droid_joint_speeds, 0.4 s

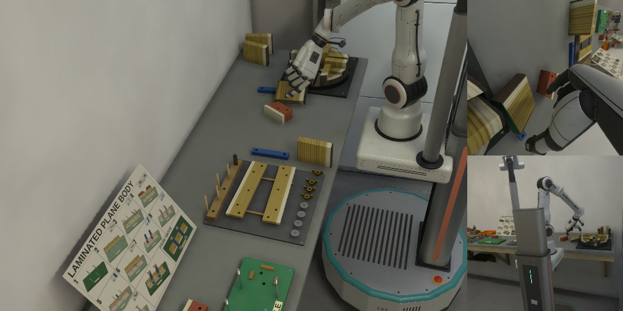R joints 36 0 131 36 65 149, 507 -132 957, 72 -10 -69, -18 93 -33, 77, tips 21 0 177, 21 133 178, 9 62 105, -14 57 94, -31 55 85. Torso joints 496. Base. Camera 46 1541 2164, 30 -67 -68, -94 -33 -9

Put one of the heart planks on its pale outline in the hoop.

[-0.02, 0.00, 0.14, 0.28, -0.24, -0.03, 0.44, 0.000, 0.000, 0.000, 0.000, 0.000, 0.000, 0.000, 0.000, 0.000, 0.000, 0.000, 0.000, 0.000, 0.000, 0.000, 0.000, 0.000, 0.000, 0.000]
